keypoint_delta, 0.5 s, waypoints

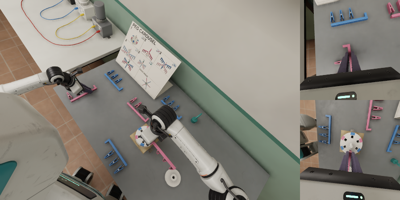R 104 668 168, 0 100 -2, 76 1 65, 11. L -266 814 495, 33 90 28, 64 0 -77, 11. Base. Camera 832, 13 86 49, 99 -14 0

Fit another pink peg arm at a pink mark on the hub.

R502505500505500507488500493 L500501500493499508507499492 B500500500
